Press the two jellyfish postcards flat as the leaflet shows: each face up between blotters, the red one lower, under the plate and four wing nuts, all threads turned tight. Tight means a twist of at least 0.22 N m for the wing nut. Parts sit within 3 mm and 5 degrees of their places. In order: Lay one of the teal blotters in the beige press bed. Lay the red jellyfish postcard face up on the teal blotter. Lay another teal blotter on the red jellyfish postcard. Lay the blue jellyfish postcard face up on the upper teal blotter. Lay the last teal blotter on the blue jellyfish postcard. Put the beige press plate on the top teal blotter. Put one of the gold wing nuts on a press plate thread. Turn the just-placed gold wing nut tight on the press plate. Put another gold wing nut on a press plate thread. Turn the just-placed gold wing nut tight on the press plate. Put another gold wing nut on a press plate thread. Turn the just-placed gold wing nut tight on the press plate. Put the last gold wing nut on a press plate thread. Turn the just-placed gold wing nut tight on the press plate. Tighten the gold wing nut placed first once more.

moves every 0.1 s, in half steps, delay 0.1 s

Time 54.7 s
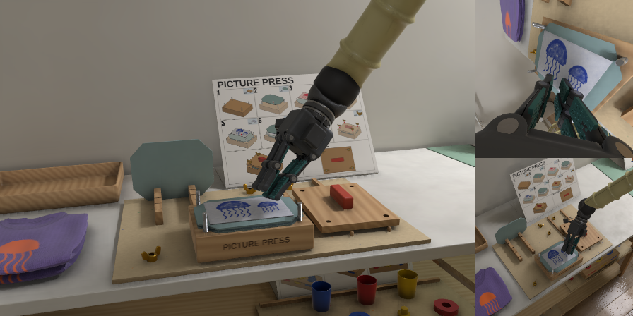C515 R513564443441570460572568513017e602433412

R554496510
R530500505
hold
hold
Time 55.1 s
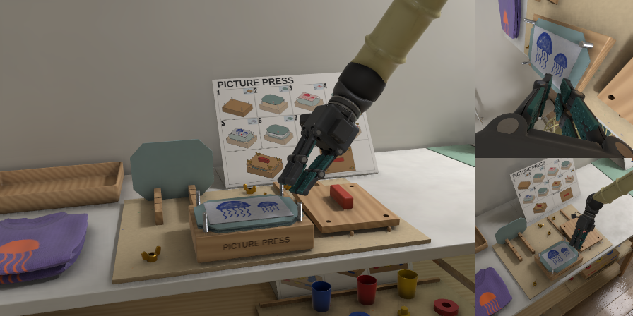C515 R523563445441570460572568513018e610430412

hold
R482492519510490506500
R464484541521482512500
R444478562532474515500e493522514
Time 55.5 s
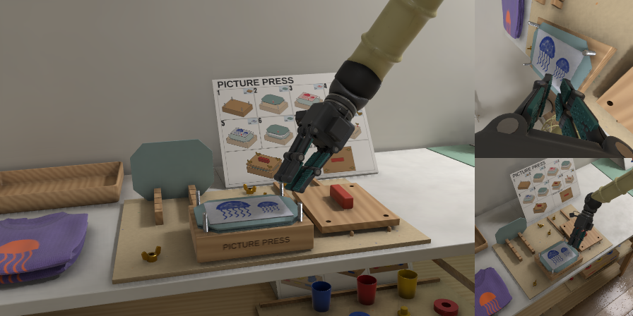C515 R520562448441570460569569521018e609431412

R431474573541468519503e490530519
R425468583546464522500
R421468586548464522503
R419468586548464522500
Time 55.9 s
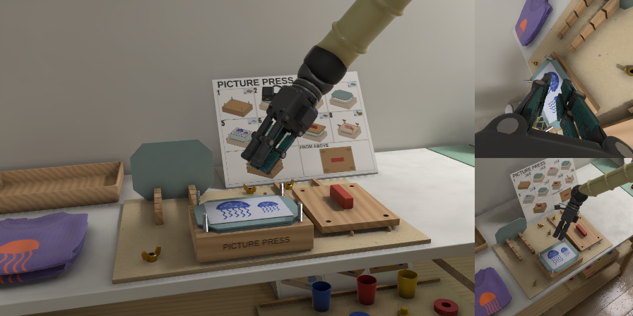C515 R505556465440573467549566557022e606437416

R422466588550462519500
R422466588552462519500
R419466586552462519500
R420468588551462517500
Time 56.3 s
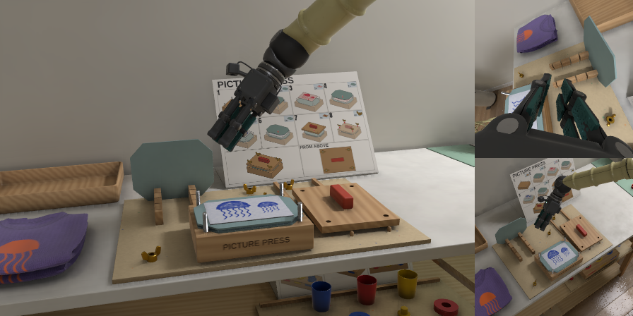C515 R487548484437574476518543588022e597447420

R421468586550462513500
R424470581548464512500
R432478569543470511500
R444498542528482508500
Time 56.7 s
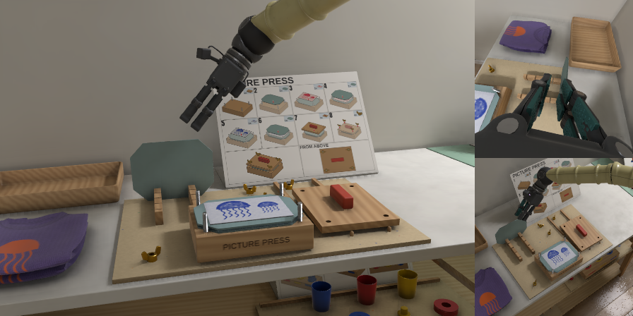C515 R470542502436575485488510599022e583462423

R460516515513492505500
R478516503
hold
hold
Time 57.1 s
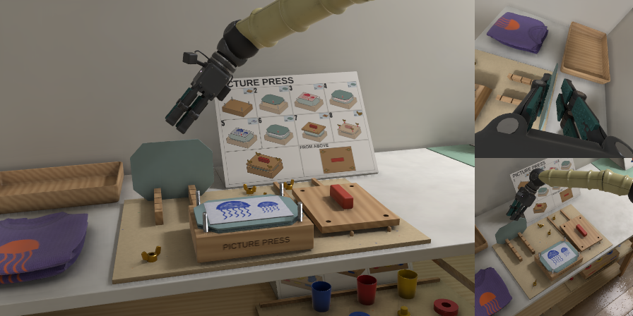C515 R463544506435574487481500598022e575472423

hold
R489512498
R481524496
R474530496
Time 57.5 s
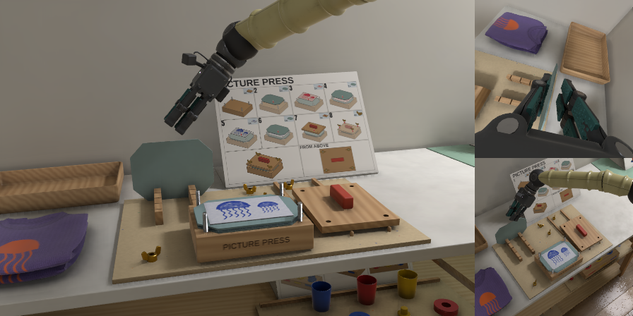C515 R462546506434574487481500598022e575473423

R474528496
R476526495
R481522496500500500500
R489512496
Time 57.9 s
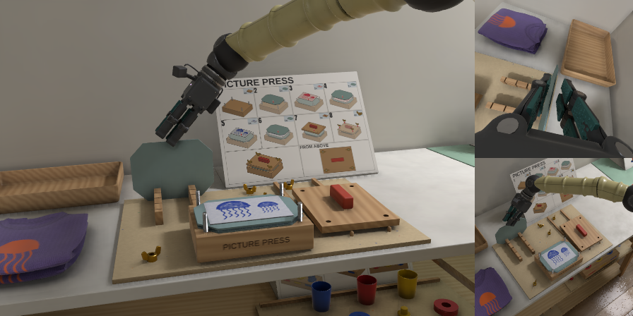C515 R456552505434574487481500598022e570479423

hold
R500498500
R500500500500500500478
hold
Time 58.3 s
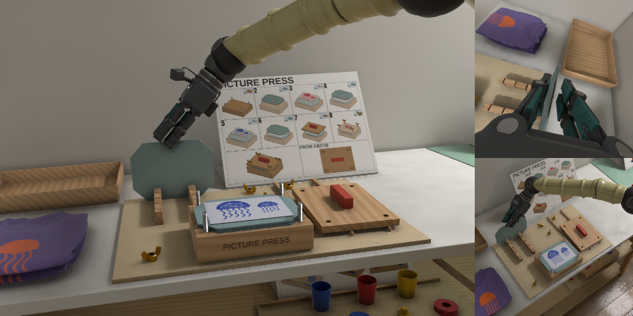C515 R455553505434574487481500598022e568481423

hold
hold
hold
hold
R500472500
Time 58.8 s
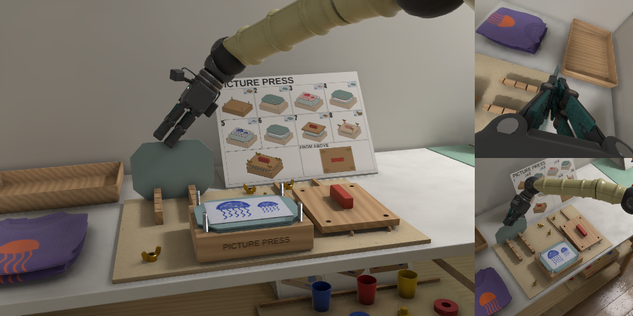C515 R455553505434574487481500598002e568481423

R503448497502500500500
R514444478509500502500
R523458458513498505500e569400496
R533466447516498509500
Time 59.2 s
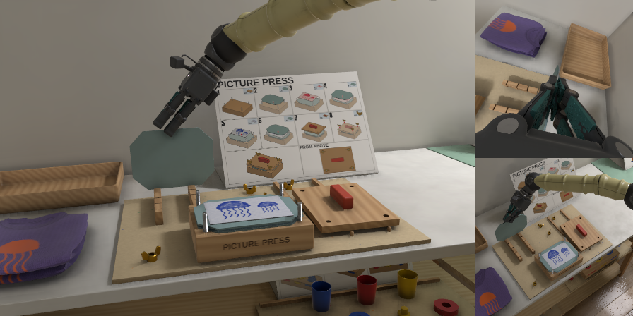C515 R456545503434574490481497598002e572472422

R537482438521498510500
R539498429524498507500
R544502422527498508500
R552500412531498509500
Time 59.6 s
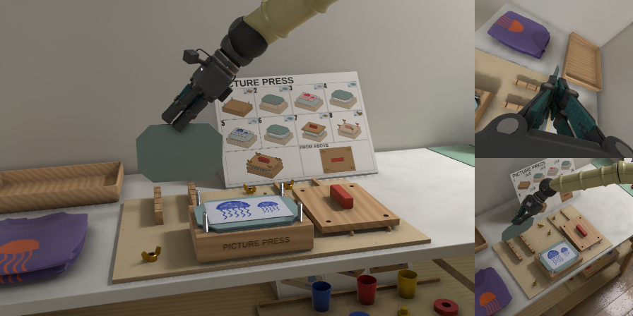C515 R464541489429570501481479596002e591451420

R560502402535500508500
R560502396537500508500
R558502394536500506500
R558504396536500506500
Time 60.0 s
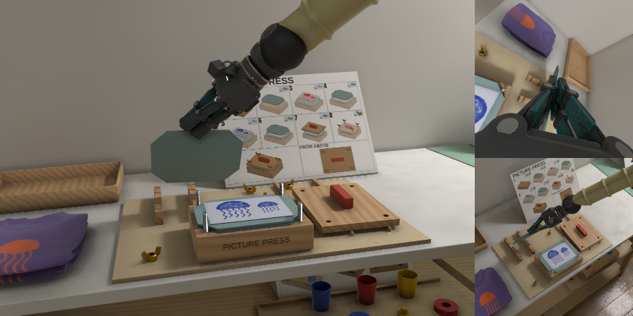C515 R477541468424562520484453587002e613439418

R556504397538500506500e552476486
R558504396538502504500e526468480
R555502399537504502500
R552504404535506500500
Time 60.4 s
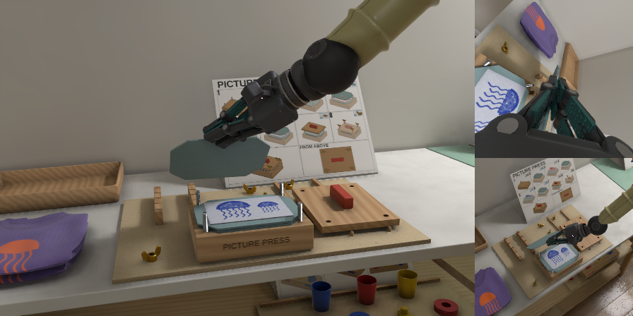C515 R490541445422550537487429570002e625433415

R544510422529504502500
R527522455518502500500
R510528481508502500500
R501520496
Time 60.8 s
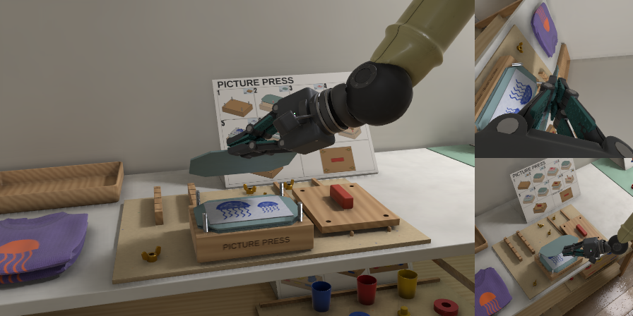C515 R500543429423540549490416553002e623430412

hold
hold
hold
R499518504
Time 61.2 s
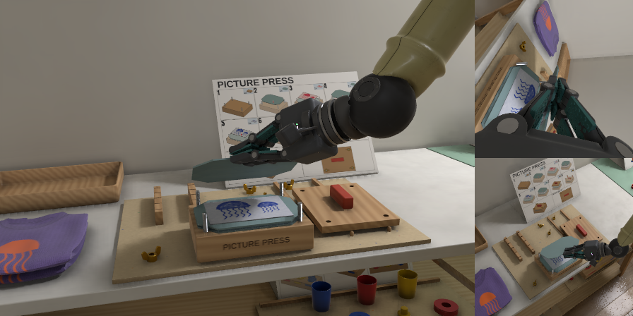C515 R500545428423539550491415552002e622431414

R499534506502498500500
R499538506502498502500
R499534506
R499526506e491522512
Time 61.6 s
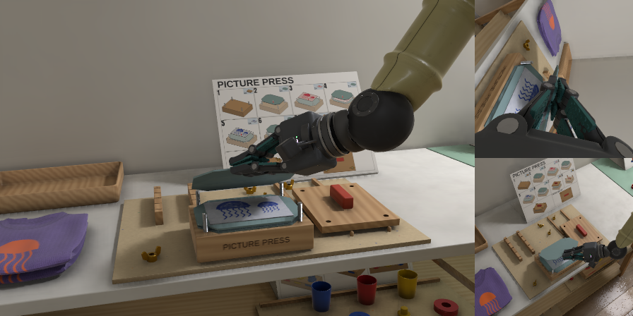C515 R500551429422539549490415552002e621437417

R499520506
R498510502
hold
hold
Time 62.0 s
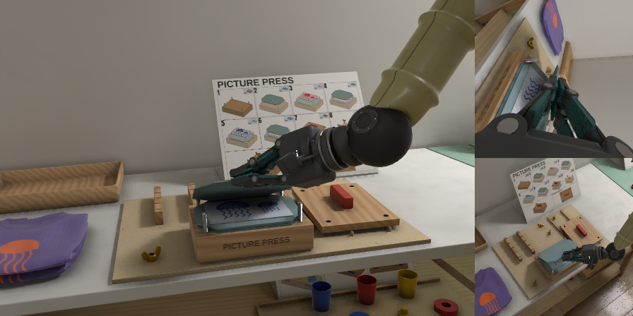C515 R500556430422539549490415552002e620441419

R498500502500500500512
hold
hold
hold
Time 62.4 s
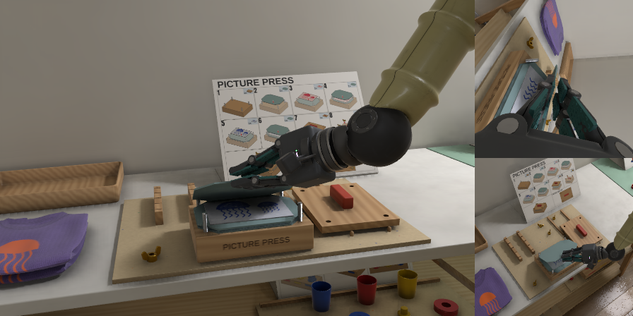C515 R500556430422539549491415552017e620441419

R502512491
R504534481
R505548476
R503548479
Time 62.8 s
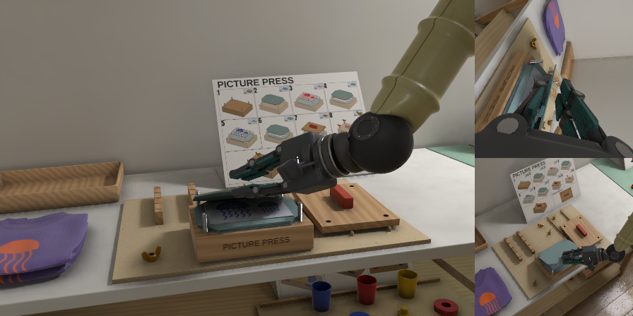C515 R501559428422539549490415552018e619444421

R503538479
R504522474
R506504466
R507492459e486486493
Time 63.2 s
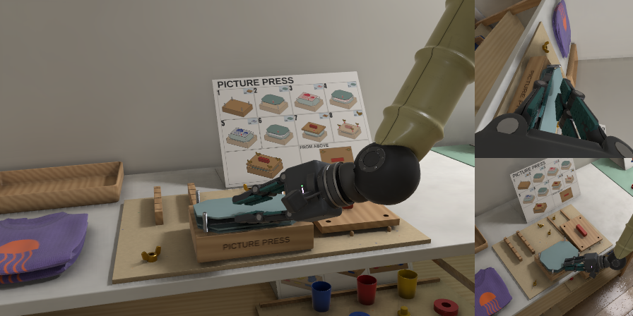C515 R501567423422538549491415552018e615451425

R507478459
R505462466
R503464479
R502482491
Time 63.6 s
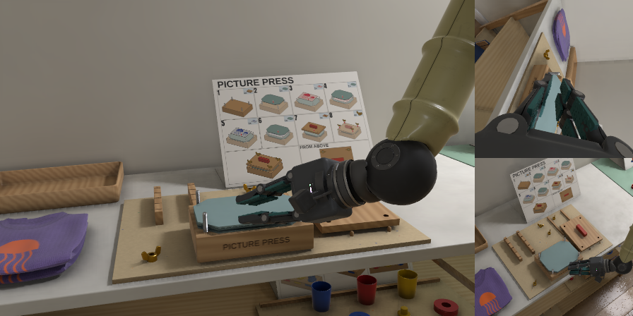C515 R503563415422539549491415552018e614446422

hold
hold
hold
R512492509490508502500
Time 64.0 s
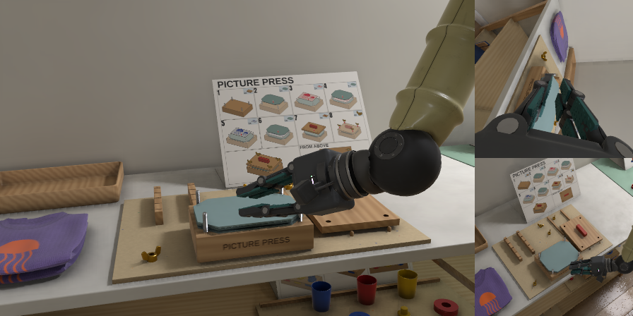C515 R503560414422539549490415552018e614444421

R524484525481518504500
R538474539471530509500
R546468547463538510509
R553468553458544512500e576474481
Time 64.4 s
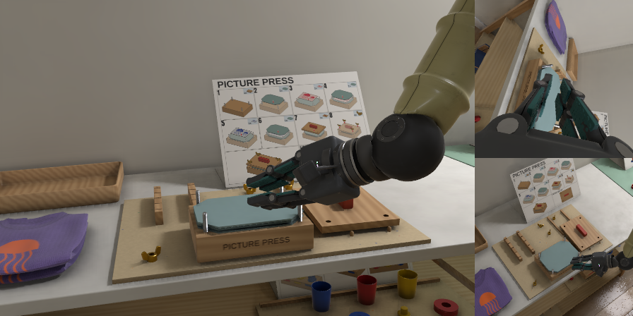C515 R508557419427543554501423563018e623442420

R559474558456548514522e571476480
R559480560460552515500
R559488560463554517506
R559498560465556518500
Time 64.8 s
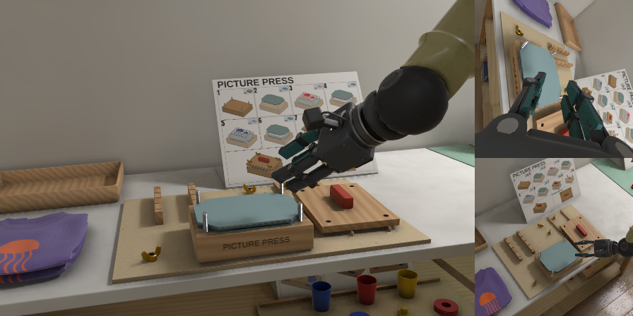C515 R521551432443555561534448578040e639438417

R559508560467558518500
R559518560471558519500
R559526560474560520500
R559536562478562519500
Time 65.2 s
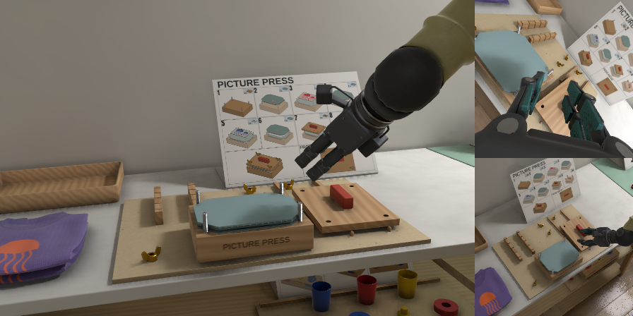C515 R534553445462564567572475565045e650442417

R559542558482560519500e510542518
R551542554486556518500e510542518
R540538548489546515500
R521536538494526508500
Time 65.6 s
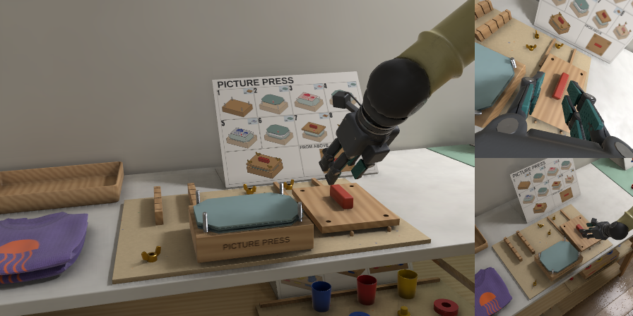C515 R547561459483571568596496528045e655451421

R506530527498510502500
R499516515
hold
hold
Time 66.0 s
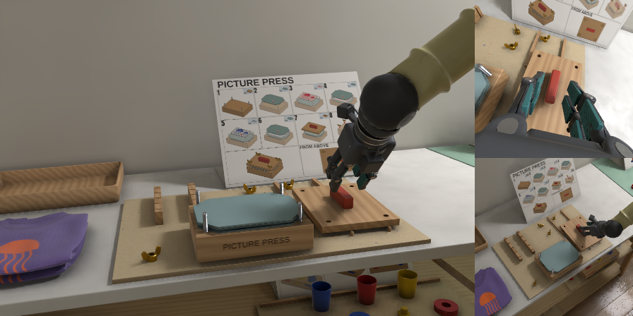C515 R549568465489573568599500516045e655457423

hold
R498510511
R497520523
R496526528
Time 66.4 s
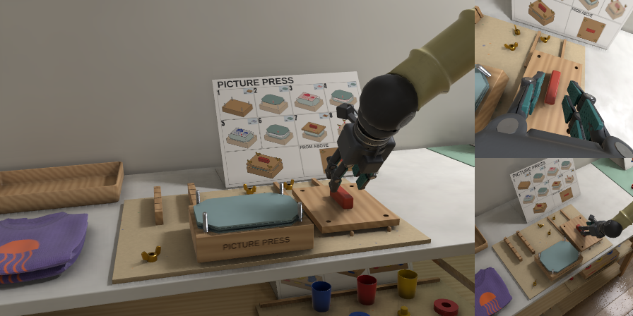C515 R549568466489572568599500516045e654458424

R496528528
R495526524
R497522521
R499512513
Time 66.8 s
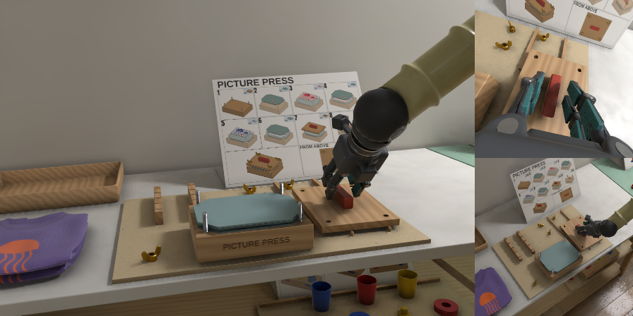C515 R548574472489573568599500516045e652462426

hold
hold
R500498500502498500460
R500500500500498500460
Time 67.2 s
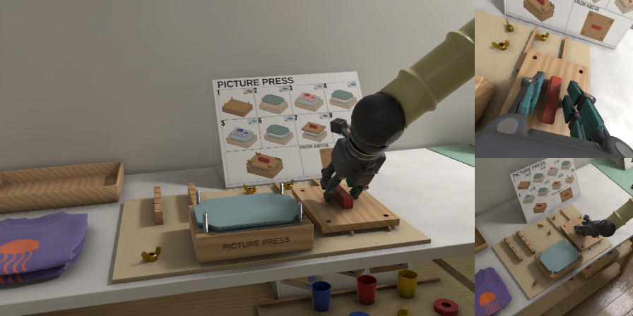C515 R548576474489572568599500516045e652463427

R500500500500500500460
R500498498500500500476
hold
hold
